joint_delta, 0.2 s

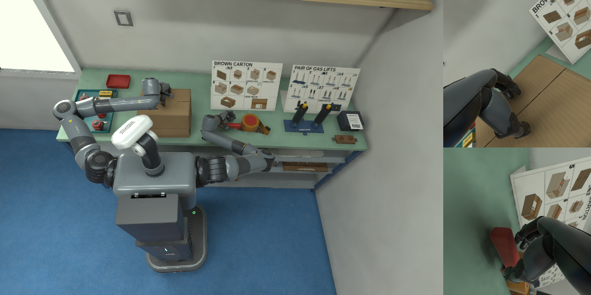R joints 22 63 -51 120 1 -96 47, 513 -348 864, -5 -71 -71, 100 -8 1, 47, tips 17 14 124, 26 78 125, 6 78 125, -15 78 121. L joints 80 56 -67 124 59 -82 76, 541 14 1049, 0 0 -100, -98 18 0, 57, tips 16 -11 123, 27 -83 125, 6 -86 124, -16 -86 121. Torso joints 621. Base. Camera -324 -156 2044, 49 -10 -86, -6 -100 8

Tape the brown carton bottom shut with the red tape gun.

R496489489481487514507492t500504500i499494500m500495500r500495500 L493498489500486505503504t501503500i500499500m500499500r500500500 B500500500
